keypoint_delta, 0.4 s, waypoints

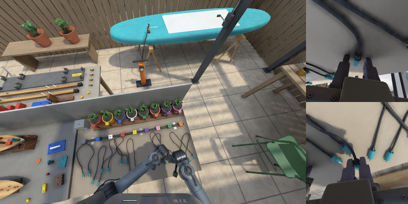R 154 889 -90, -1 98 -19, 100 0 -5, 13. L -3 932 -102, -32 87 -39, 77 -1 -64, 30. Base. Head 0 66. Camera 953, 0 91 41, 100 0 0

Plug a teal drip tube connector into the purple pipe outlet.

R500500499512500499487500500 L500504500477500519523500481 B500500500 E502500
